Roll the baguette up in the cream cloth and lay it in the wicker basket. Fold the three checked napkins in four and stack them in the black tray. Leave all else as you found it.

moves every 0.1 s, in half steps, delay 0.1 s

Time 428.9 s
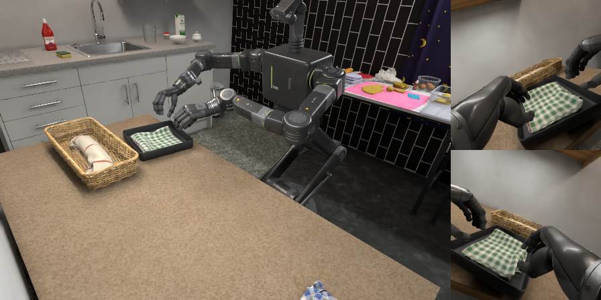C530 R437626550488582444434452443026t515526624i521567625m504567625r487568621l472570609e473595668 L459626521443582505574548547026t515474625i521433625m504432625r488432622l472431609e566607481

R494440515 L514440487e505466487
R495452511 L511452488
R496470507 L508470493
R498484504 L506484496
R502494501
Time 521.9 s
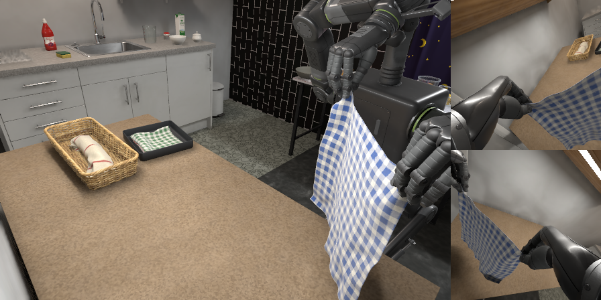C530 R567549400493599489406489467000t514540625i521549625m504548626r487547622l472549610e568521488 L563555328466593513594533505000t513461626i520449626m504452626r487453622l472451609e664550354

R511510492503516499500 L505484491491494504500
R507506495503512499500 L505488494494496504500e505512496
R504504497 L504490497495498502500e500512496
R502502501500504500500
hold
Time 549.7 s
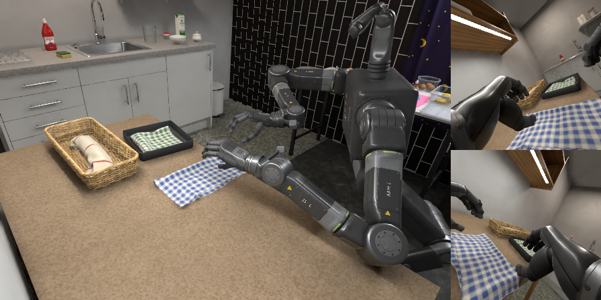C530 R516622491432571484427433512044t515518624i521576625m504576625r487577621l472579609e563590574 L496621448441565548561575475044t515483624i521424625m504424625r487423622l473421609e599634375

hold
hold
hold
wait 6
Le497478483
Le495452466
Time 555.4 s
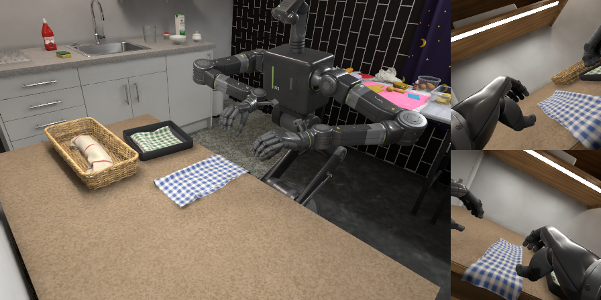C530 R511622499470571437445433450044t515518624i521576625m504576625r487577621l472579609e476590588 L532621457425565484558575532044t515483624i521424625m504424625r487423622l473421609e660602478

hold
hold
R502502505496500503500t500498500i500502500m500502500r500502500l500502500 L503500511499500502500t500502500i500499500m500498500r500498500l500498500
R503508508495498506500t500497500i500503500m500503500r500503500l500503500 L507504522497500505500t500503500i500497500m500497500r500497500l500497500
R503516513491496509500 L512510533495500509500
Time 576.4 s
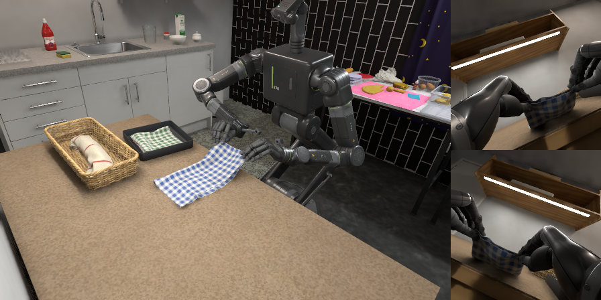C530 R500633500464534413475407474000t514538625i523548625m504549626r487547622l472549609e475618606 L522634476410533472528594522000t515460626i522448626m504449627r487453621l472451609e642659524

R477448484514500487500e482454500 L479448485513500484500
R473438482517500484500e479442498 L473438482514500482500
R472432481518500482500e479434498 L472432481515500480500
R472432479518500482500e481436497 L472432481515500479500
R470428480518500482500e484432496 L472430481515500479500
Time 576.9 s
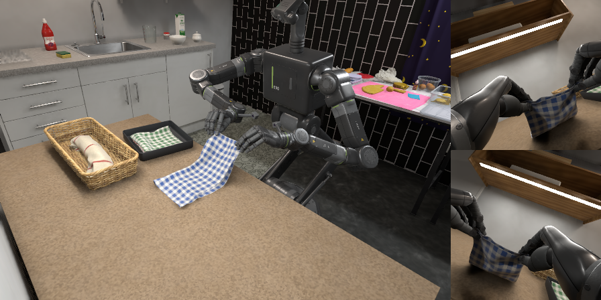C530 R494621495469549418464415462000t514538625i523548625m504549626r487547622l472549609e471607606 L516621471416548477540586532000t515459626i522447626m504449628r487453621l472451609e641647498

R472430481518500482500e487430495 L472430479515500479500
R472430481518500482500e488424496 L472430479515498480500
R473430482517500484500 L474430480515498480500
R472428481516500486500 L472430481514500482500
R472428481514500487500 L470428480513502484500
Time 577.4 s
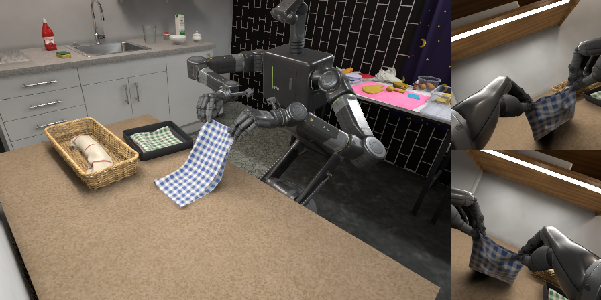C530 R487605490478565427453427450000t514538625i523548625m504549626r487547622l472549609e468590605 L509605466426565484554572543000t515459626i522447626m504449628r487453621l472451609e631627475

R467426481513500489500e505428496 L468426479510502485500
R465426480513500489500 L466424478509500487500
R465422480510502489500 L465424480508500488500
R465426480511502488500 L463426481510500489500
R464424482510502489500e515440488 L463424481510502489500
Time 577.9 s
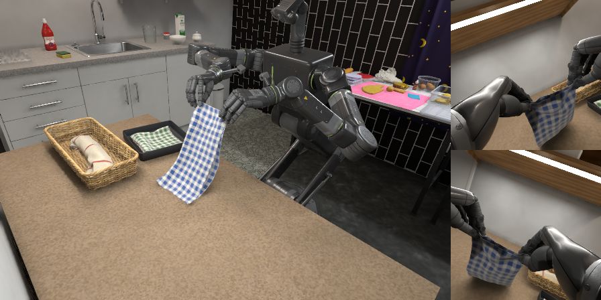C530 R480588484484574434446438443000t514538625i523548625m504549626r487547622l472549609e469573604 L501588460434574491562561549000t515459626i522447626m504449628r487453621l472451609e615613467

R465426484512500490500e518440487 L465426484508502488500
R468428488510500489500e520442488 L468428488508500488500
R472432493510500489500e519452489 L473432491508500488500
R476436499510502489500 L476436494508500488500
R485442503509502491500 L481442502507502490500
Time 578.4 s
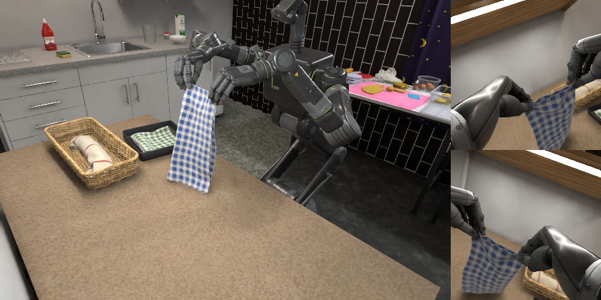C530 R472572480491581442440449438000t514538625i523548625m504549626r487547622l472549609e473559601 L494572456442581498568550553000t515459626i522447626m504449628r487453621l472451609e598600464

R486446511508502493500 L483446507506502492500
R482450522505502494500 L481448519505502494500
R475450535 L476450530
R466454548501504498500 L466452543501500498500
R460454556503504499500 L460454551501502498500
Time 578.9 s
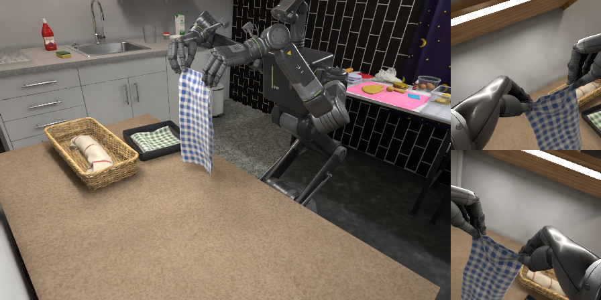C530 R467559485495584446437456436000t514538625i523548625m504549626r487547622l472549609e476553602 L488560460447585503572544554000t515459626i522447626m504449628r487453621l472451609e587588466

R457458561504504497500e491488543 L454456559501502498500
R455462567e490488546 L453462561501502498500
R455468567501502498500e488496550 L452468563501502498500
R455474567501502498500e488500550 L454472564501502498500
R459482562504504497500 L456482563501504498500
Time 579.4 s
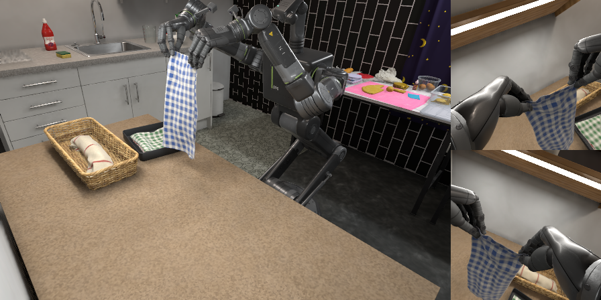C530 R456551499495585448434458437000t514538625i523548625m504549626r487547622l472549609e473550613 L477551474448586505574542553000t515459626i522447626m504449628r487453621l472451609e573579472

R463488560 L461488559501504498500
R467494560503502499500 L465492556
R471496561501504498500 L467494560501502498500e468482527
R473494565501504498500 L470494563503504499500
R477494567501504498500 L473494565
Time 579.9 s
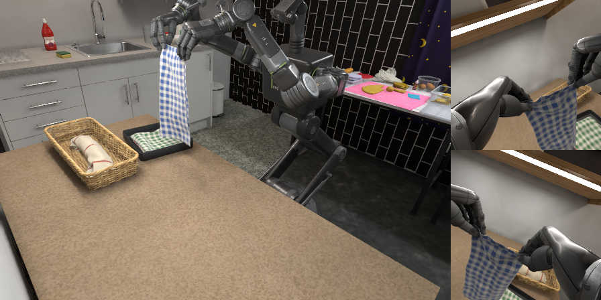C530 R447549514495586450432460439000t514538625i523548625m504549626r487547622l472549609e470552624 L467549488450586507576540552000t515459626i522447626m504449628r487453621l472451609e563574479

R478494570e495510554 L475494566501504498500
R480496570503502499500e499506558 L476494569
R481496571503504499500 L478496570501504498500
R486496571 L480496570
R487496565501504498500 L483498563503504499500
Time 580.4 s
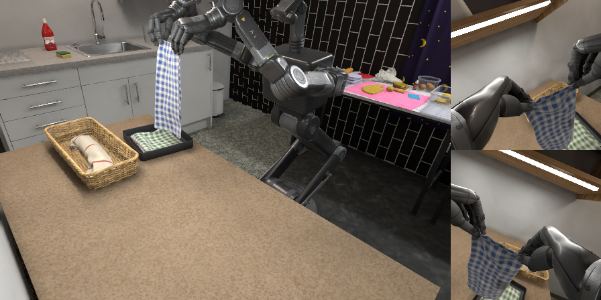C530 R441548532494587451430461440000t514538625i523548625m504549626r487547622l472549609e469554638 L460548505452587509578538550000t515459626i522447626m504449628r487453621l472451609e556570487

R490496555 L488496554
R494498542 L492498541500502500500
R497498528 L497498528500502500500
R500498513 L500498513
R503496504
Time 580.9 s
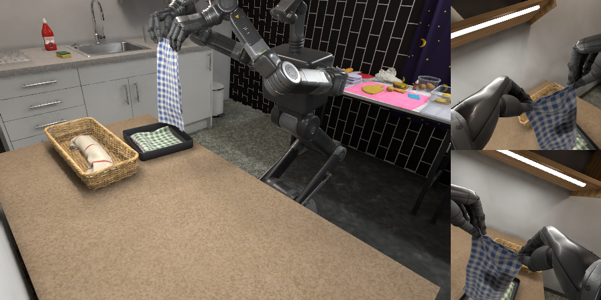C530 R438548543494587451429462441000t514538625i523548625m504549626r487547622l472549609e470557648 L457548516453587511579537548000t515459626i522447626m504449628r487453621l472451609e551569493

hold
hold
hold
hold
R505498498 L505498498
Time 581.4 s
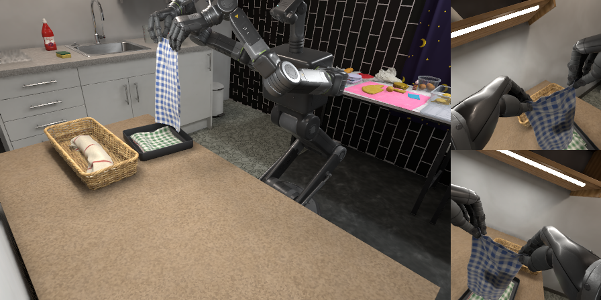C530 R438548543494587451429462441000t514538625i523548625m504549626r487547622l472549609e470557648 L457548517453587511579537548000t515459626i522447626m504449628r487453621l472451609e551568493

hold
R506496496 L505498498
R505496498
hold
hold
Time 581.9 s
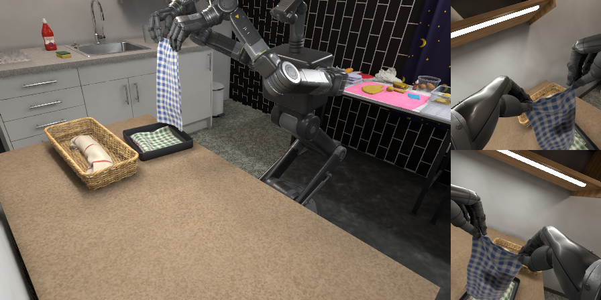C530 R439548543494587451429462441000t514538625i523548625m504549626r487547622l472549609e470557648 L457548516452587511579537548000t515459626i522447626m504449628r487453621l472451609e551569493

hold
hold
hold
L504496500
hold
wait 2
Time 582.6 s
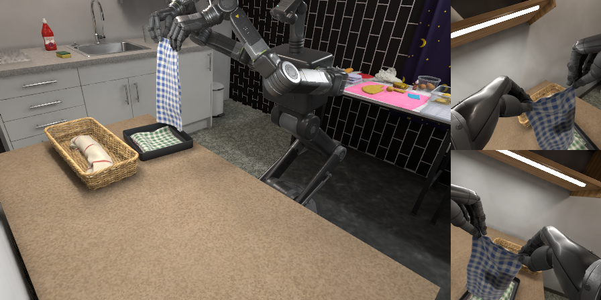C530 R439548543494587451429462441000t514538625i523548625m504549626r487547622l472549609e470557648 L457548517453587511579537548000t515459626i522447626m504449628r487453621l472451609e551568493

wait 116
R503500504 L504500502
R504504506 L504504506
R503510511 L503510511
R502512514501502498500 L503512515
R501514516 L503514517
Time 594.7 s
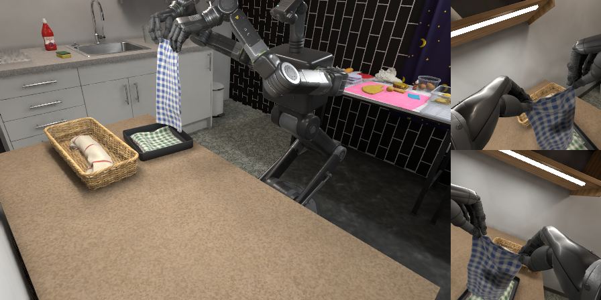C530 R438550545494587451429462441000t514538625i523548625m504549626r487547622l472549609e470558649 L457550518453587511579537548000t515459626i522447626m504449628r487453621l472451609e550569493

R503514517 L503512517
R503514517 L503514515
R503514517 L503514515
R502512514 L503514515
R503510513 L503510511
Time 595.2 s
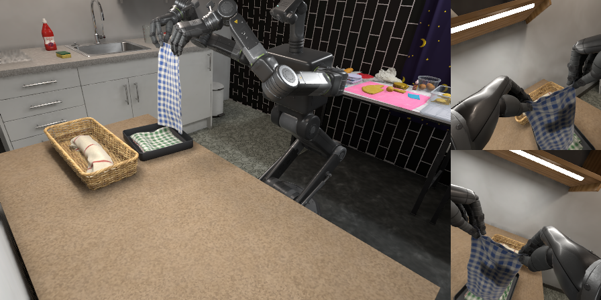C530 R438554549495587451428463442000t514538625i523548625m504549626r487547622l472549609e470561654 L457554522452587511579537548000t515459626i522447626m504449628r487453621l472451609e549572493

R502506510 L503506508
R504504506 L502504505
hold
hold
hold
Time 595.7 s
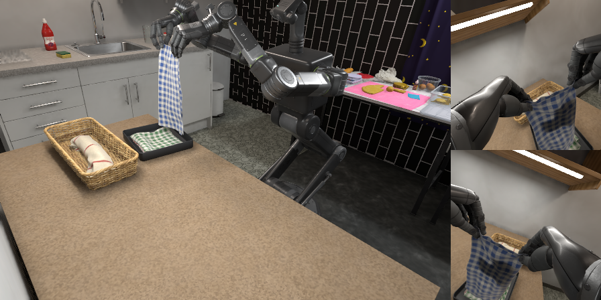C530 R438556551495587451428463442000t514538625i523548625m504549626r487547622l472549609e470562656 L457556524452587511579537548000t515459626i522447626m504449628r487453621l472451609e549573494

hold
hold
hold
hold
hold
hold
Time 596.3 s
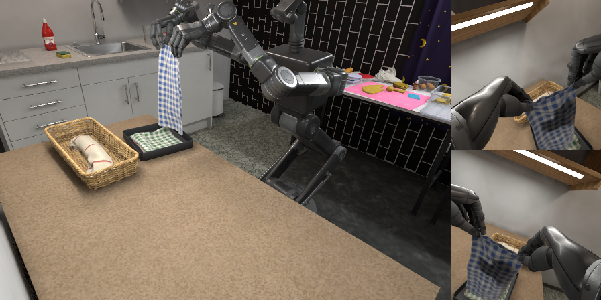C530 R438556551495587451428463442000t514538625i523548625m504549626r487547622l472549609e470562656 L457556524453587511579537548000t515459626i522447626m504449628r487453621l472451609e549573494

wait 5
R504504502 L506504501
R504512505 L507514504
R506524505 L507524504499500502500e505514489
R504528505501500503500e503508515 L505528503
R498530499 L501528498
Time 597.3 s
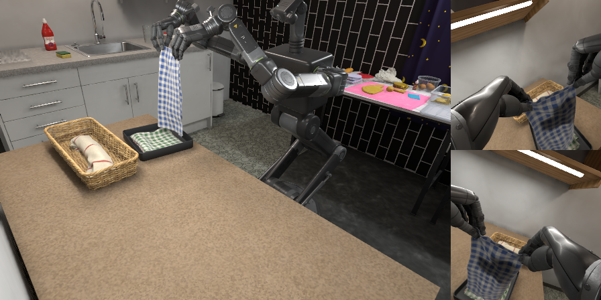C530 R438558551495587451428463442000t514538625i523548625m504549626r487547622l472549609e470564657 L457558525452587511579537548000t515459626i522447626m504449628r487453621l472451609e549575493

R493528492 L495530493
R485530486 L485530486499500502500
R478528482497498501500 L477528479
R473526477 L474526476499500502500
R473526477499500502500 L475526478
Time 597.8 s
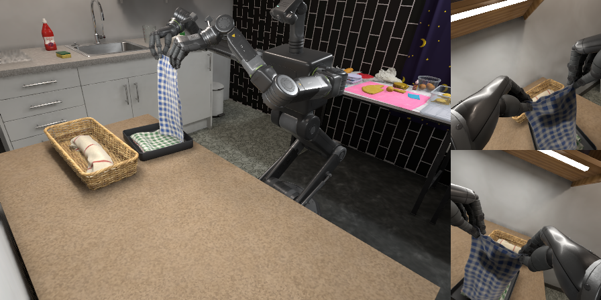C530 R435566549494587451428462441000t514538625i523548625m504549626r487547622l472549609e470566658 L454566522451587510579539548000t515459626i522447626m504449628r487453621l472451609e550580491

R477526479 L477526479499500502500
R479524480499500502500 L479524480
R478524482498500504500 L479524480499500502500
R478524482 L478524482
R478524482 L479524480499500502500
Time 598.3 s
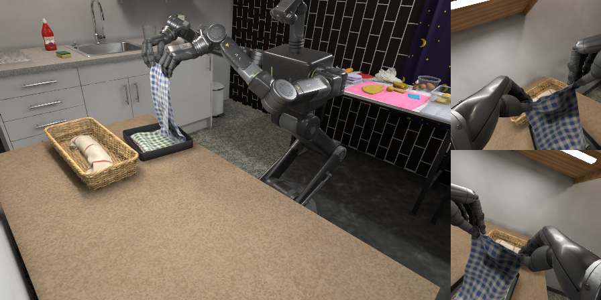C530 R428573544493586450429461441000t514538625i523548625m504549626r487547622l472549609e468569654 L447573517451586510579539548000t515459626i522447626m504449628r487453621l472451609e550584492

R479522480 L479522480
R477522479499500502500 L477522479498500504500
R477522479 L477522479
R476524481e496504482 L477524479
R476524481497502501500 L477524479
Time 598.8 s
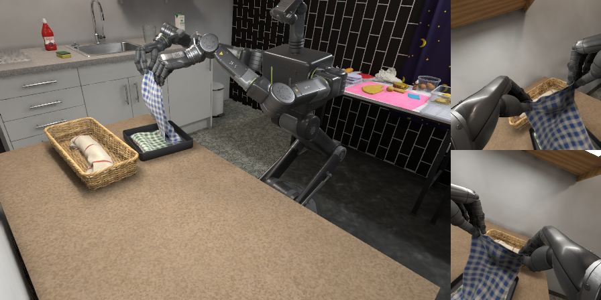C530 R422579539492586450430460441000t514538625i523548625m504549626r487547622l472549609e466571649 L441579512450586509578541547000t515459626i522447626m504449628r487453621l472451609e549587493

R476520481 L477522479501498503500
R479522480499500502500 L477522479
R479522480 L477522479498500504500
R477522479498500504500 L477522479
R477522479 L480522478498500504500
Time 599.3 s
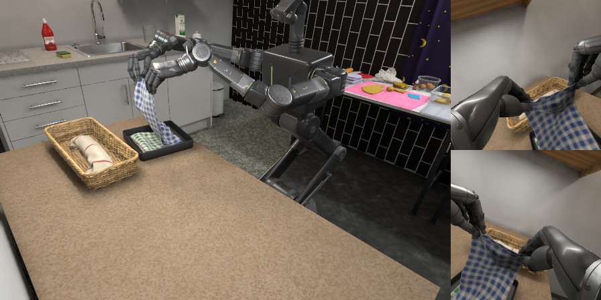C530 R415586534492586449430459442000t514538625i523548625m504549626r487547622l472549609e465573644 L434585507448585509577542547000t515459626i522447626m504449628r487453621l472451609e547590495

R476524481497500505500 L479522480498500504500
R479522480495500504500 L479524480497500505500
R478522482495500504500 L479522480497500505500
R478522482 L479522480497500505500e493500510
R477524479497500505500 L477522479497500505500e494492508
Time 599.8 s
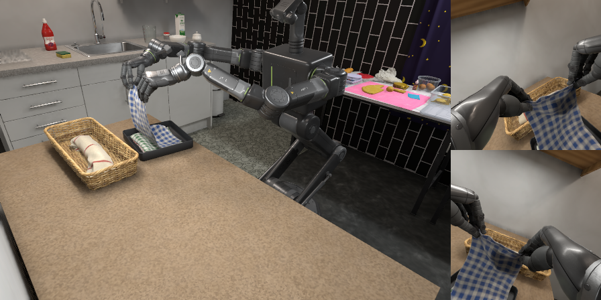C530 R409592529489584447431455443000t514538625i523548625m504549626r487547622l472549609e464577639 L428592502446584507576545546000t515459626i522447626m504449628r487453621l472451609e546592497

R477522479 L477522479497500505500e494486508
R479524480497500505500 L479522480497500505500e490484511
R478522482495502504500 L479522480497500505500e490484515
R478522482495502504500 L479522480497498505500e488486519
R480520483497500505500 L482520482e486488522
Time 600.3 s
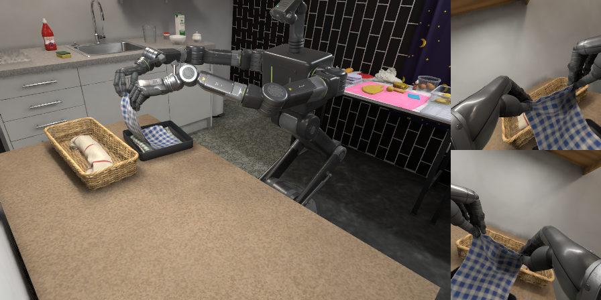C530 R402598524486582445433451444000t514538625i523548625m504549626r487547622l472549609e464580633 L421598497443582506575549545000t515459626i522447626m504449628r487453621l472451609e544589499

R485516486498500504500 L486516484498500504500e486492522
R489510490498500504500 L490510488e487492520
R495506493 L495506493e491494518
R497500496 L500500496499498502500e495496511
L503498499
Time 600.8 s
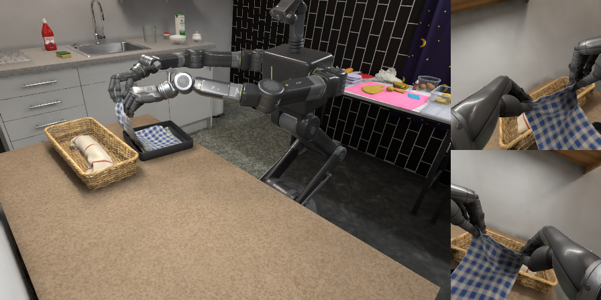C530 R398603521484581443434449445000t514538625i523548625m504549626r487547622l472549609e464583628 L417602494441581505574551544000t515459626i522447626m504449628r487453621l472451609e542586503

R504498500
hold
hold
hold
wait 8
R510498503 L512498504
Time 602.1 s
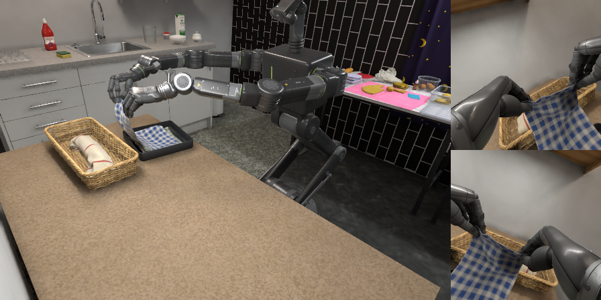C530 R398603520484581443434449445000t514538625i523548625m504549626r487547622l472549609e464583627 L416602493441580504573552545000t515459626i522447626m504449628r487453621l472451609e542586504

R516500508 L516502508e509500482
R522504514501500498500 L525506513501502498500e516502472
R528506516 L528508515502502496500e516502472
R532510516502500496500 L533510519e519508472
R535512520 L533514519504500497500
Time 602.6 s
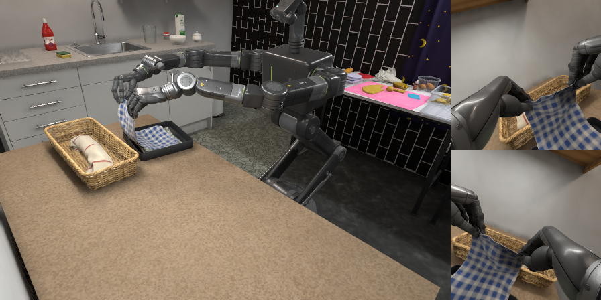C530 R401604523485581444433449445000t514538625i523548625m504549626r487547622l472549609e463583631 L420604496442581505574550545000t515459626i522447626m504449628r487453621l472451609e545587498

R535512520502500496500 L533514519504500497500
R533514519 L533514519502500496500
R533514519502500496500 L532514521
R533516519e503502529 L532514521502500496500
R533514519503500499500 L533516519
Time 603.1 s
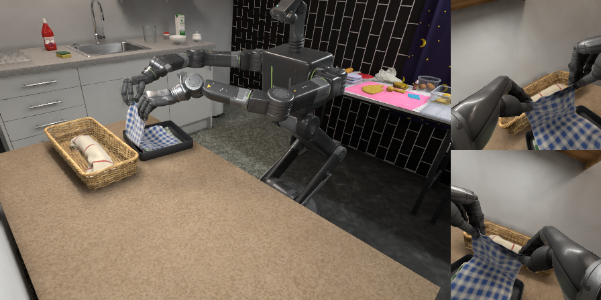C530 R409608528487582445432452445000t514538625i523548625m504549626r487547622l472549609e464585639 L428608501443582506575548545000t515459626i522447626m504449628r487453621l472451609e550590492

R533516519503500499500 L533516519
R531518518 L531518518501502498500
R531518518502500496500 L530518520502502496500
R531520518 L531520518e514510487
R529518517 L531518518
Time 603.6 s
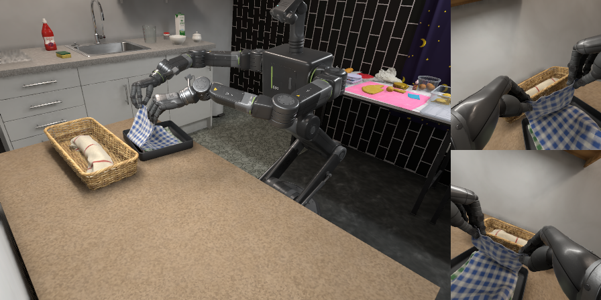C530 R416613533488583446431454444000t514538625i523548625m504549626r487547622l472549609e465587646 L435613506446584507576546546000t515459626i522447626m504449628r487453621l472451609e554595488

R529522517 L531520518
R529520517 L529522517
R529520517 L529522517
R529520517 L528520516
R527520514 L527520514
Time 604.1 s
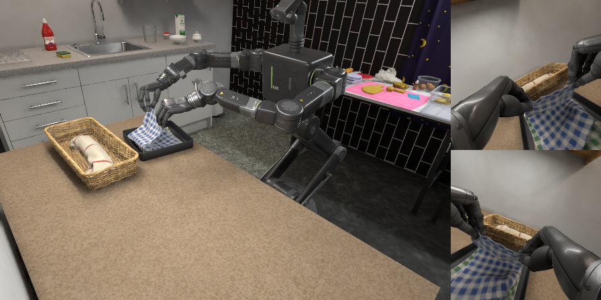C530 R422619537488583446431454444000t514538625i523548625m504549626r487547622l472549609e467590652 L442619510446584507576546546000t515459626i522447626m504449628r487453621l472451609e558599485

R523516512 L523516512
R516512508 L518512509
R512508506 L512508506
hold
hold
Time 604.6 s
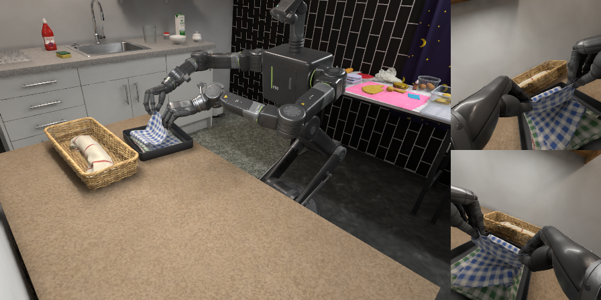C530 R426623540488583446431454444000t514538625i523548625m504549626r487547622l472549609e468593656 L446623513446584507576546546000t515459626i522447626m504449628r487453621l472451609e561603483

hold
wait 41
R499490497 L499490497
R496482494 L496482495
R491470491503498499500 L490472493503500499500
R488466489 L488466489
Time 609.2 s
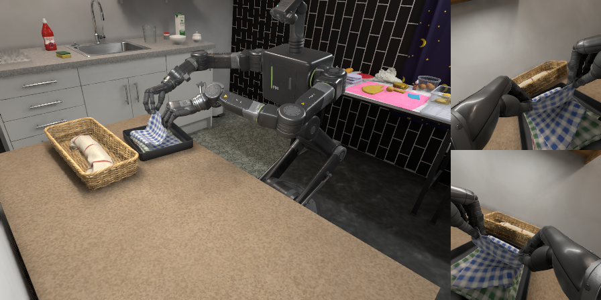C530 R426621539488583446431454444000t514538625i523548625m504549626r487547622l472549609e468593656 L445621513446584507576546546000t515459626i522447626m504449628r487453621l472451609e560602483

R484458487e492470480 L484458487501498498500
R486456488 L486454488
R488452492501500498500 L488452492
R494452495 L492454494501500498500
R497452496503500499500 L496454495
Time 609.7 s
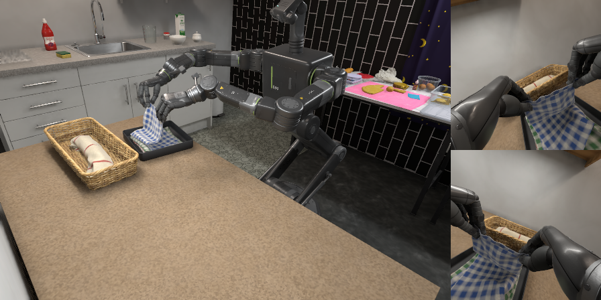C530 R422612537490584447431456443000t514538625i523548625m504549626r487547622l472549609e466586652 L441612510447584507577544547000t515459626i522447626m504449628r487453621l472451609e557596485

R499450497 L499452497
R500450500 L502452501503500499500
R504450502501500498500 L502450501
R504448502 L504450502
R504448502501500498500 L504450502501500498500
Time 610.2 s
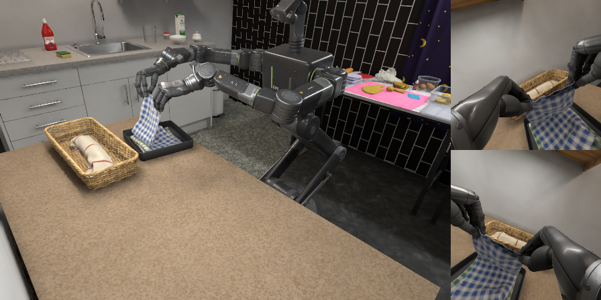C530 R421601536491585448430457442000t514538625i523548625m504549626r487547622l472549609e466581651 L440601510448585509577542547000t515459626i522447626m504449628r487453621l472451609e555589486

R504450500 L504450502
R504450500503500499500 L504450502501500498500
R506450501503500499500e500474491 L505450503e495466504
R505450503e501472494 L505452503501500498500
R508452506501500498500 L508452502
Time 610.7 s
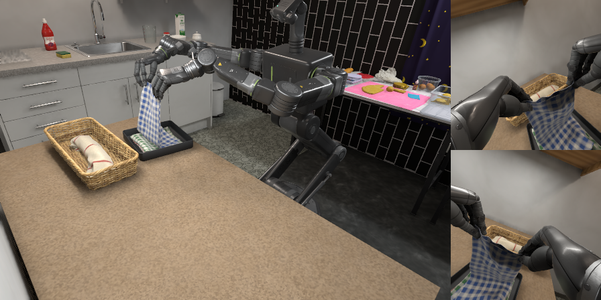C530 R421589537492586449430459442000t514538625i523548625m504549626r487547622l472549609e466576649 L440590510449586510578541547000t515459626i522447626m504449628r487453621l472451609e554582487

R510454507 L511454505501500498500
R516454508 L514454507
R520456510 L519458512
R524456515501500498500 L522458514
R525456517 L526458515
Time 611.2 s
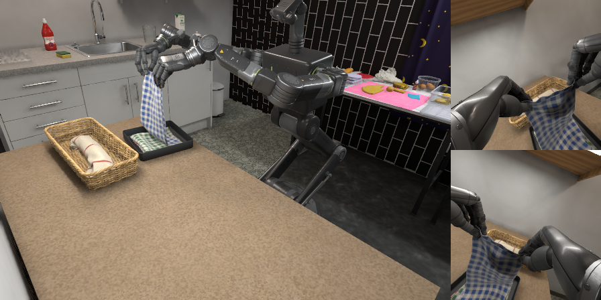C530 R424578539493586450430460441000t514538625i523548625m504549626r487547622l472549609e466572649 L442579512450586510578540548000t515459626i522447626m504449628r487453621l472451609e554576488

R527456518 L527458518501500498500
R527460518 L527458518
R526458515503500499500 L527458518
R526458515 L526458515
R524456515 L526460515501500498500e505472503
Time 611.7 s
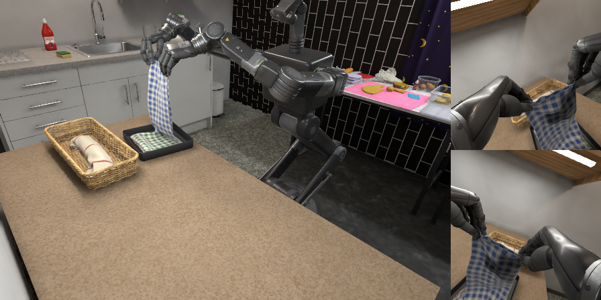C530 R429569543493587450429461441000t514538625i523548625m504549626r487547622l472549609e468568652 L448569516451586510579539548000t515459626i522447626m504449628r487453621l472451609e554571488

R524458515 L524460515e504472505
R526458515 L526458515e504470505
R526460515501500498500 L526460515
R524460515 L526460515501500498500
R524460515 L524462515
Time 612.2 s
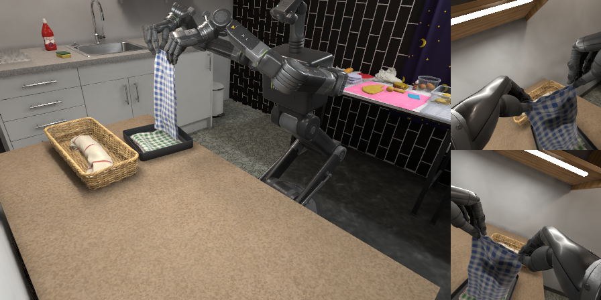C530 R435559547494587451429462441000t514538625i523548625m504549626r487547622l472549609e469564653 L453560520451587510579538548000t515459626i522447626m504449628r487453621l472451609e556564488

R523462512 L522464514
R521468511e505484503 L521470511
R516476508e505484503 L518478509
R512484506501500498500 L513484505
hold
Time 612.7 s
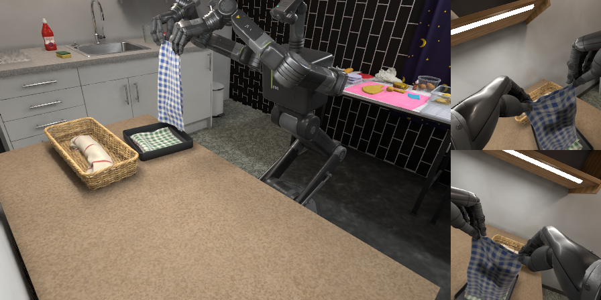C530 R439551550494587451429462441000t514538625i523548625m504549626r487547622l472549609e470561654 L458552523452587511579537548000t515459626i522447626m504449628r487453621l472451609e557560489

R504494500 L504494500
hold
R504496500
L504498500
hold
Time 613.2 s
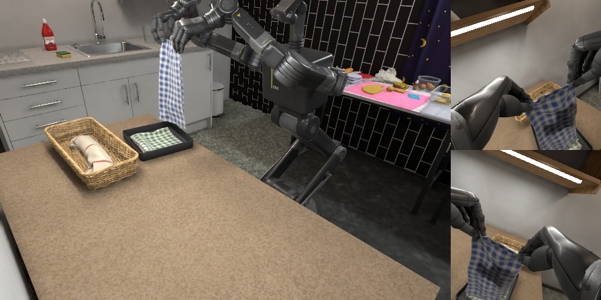C530 R440550550495587451428463441000t514538625i523548625m504549626r487547622l472549609e470560654 L458552524452587511579537548000t515459626i522447626m504449628r487453621l472451609e557559489

hold
hold
hold
hold
hold
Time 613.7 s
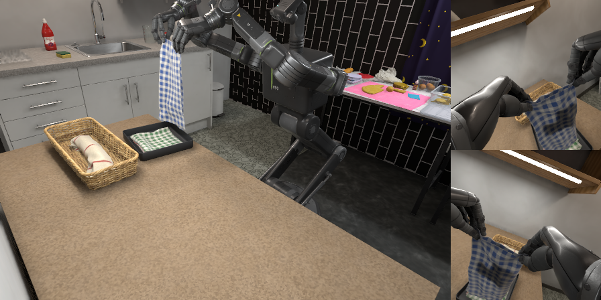C530 R440550551495587451428463441000t514538625i523548625m504549626r487547622l472549609e470560654 L459552524452587511579537548000t515459626i522447626m504449628r487453621l472451609e557559489

hold
hold
hold
hold
hold
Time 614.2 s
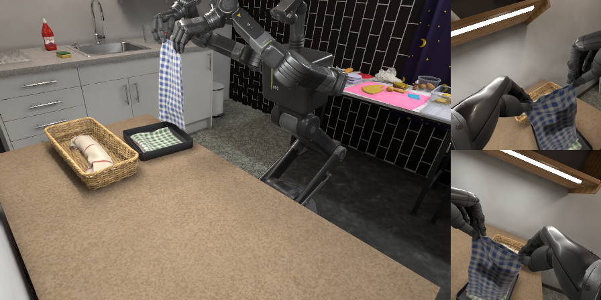C530 R440550551495587451428463441000t514538625i523548625m504549626r487547622l472549609e470560654 L459552524452587511579537548000t515459626i522447626m504449628r487453621l472451609e557559489

hold
R506502501 L505502503
R511506505499502502500 L507508504502502501500
R513512509499504502500 L509516505502504501500
R513516509500506500500 L509518505
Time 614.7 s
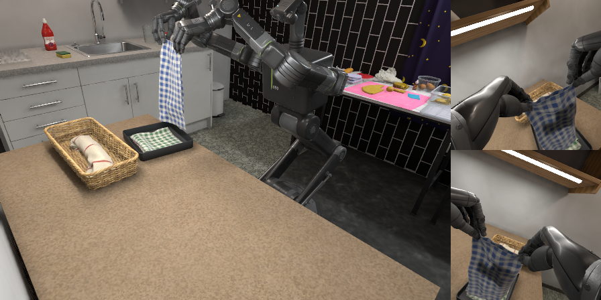C530 R440551551495587451428463441000t514538625i523548625m504549626r487547622l472549609e470561655 L459552524452587511579537548000t515459626i522447626m504449628r487453621l472451609e557560489

R509522505 L506522505500504500500
R504524502502504501500 L502524501500504500500
R498526499500504500500 L497528496500506500500
R497524496500504500500 L495524493
R491520491 L489520490
